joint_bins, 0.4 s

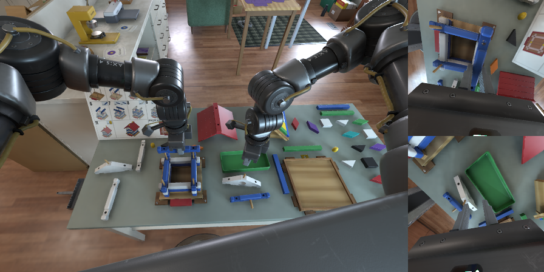R joints 101 31 -124 130 -61 -10 -55, 388 -230 141, 0 1 -100, 86 -51 0, 30. L joints 98 -2 -112 95 -67 6 87, 465 -5 160, 0 0 -100, 99 -17 0, 17. Torso joints 787. Base. Head -12 54. Camera 122 -17 694, 58 -12 -81, -21 -98 0

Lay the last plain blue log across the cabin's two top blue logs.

111 132 119 162 123 90 95 69 131 127 126 129 131 131 129 20 125 128 128 128 128 128
